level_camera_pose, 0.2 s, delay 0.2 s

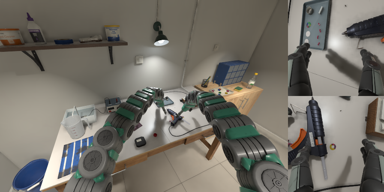R 360 663 799, 4 87 50, 81 -32 49, 126, tips 0 -76 145, 12 74 147, -12 74 147. L 176 679 889, 26 85 46, 39 34 -85, 126, tips 0 74 146, 12 -74 147, -12 -74 147. Camera 734, 0 53 85, 100 0 0
R590666450504587550581468549126t500500500i500500500m500500500 L544670472526585546539534415126t500500500i500500500m500500500

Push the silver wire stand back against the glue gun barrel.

R590667450505587550581467549126t500501500 L542669479526585546539534415126
